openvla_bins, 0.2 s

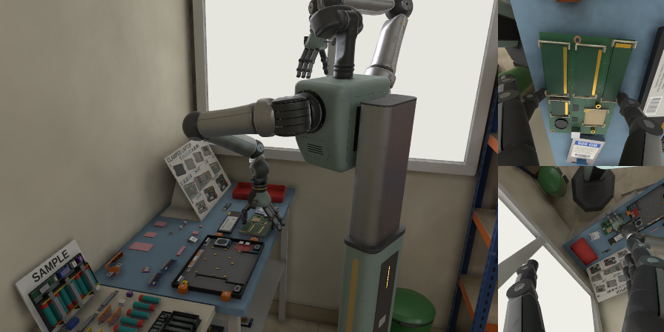R 256 -363 1576, 0 94 33, -70 23 -67, 126, tips 0 -75 145, 23 74 147, 0 74 147, -23 74 147. L 41 231 1642, 0 94 34, -93 -12 33, 103, tips 0 63 146, 23 -94 137, 0 -58 147, -23 -93 137. Base. Camera 790, 0 -94 -34

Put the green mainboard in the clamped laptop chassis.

128 128 128 128 128 128 255 128 128 128 128 128 128 128 128 128 128 128 128 128 120 125 128 128 128 179 128 128 128 128 129 128 128 128 128 128 131 130 128 128 128
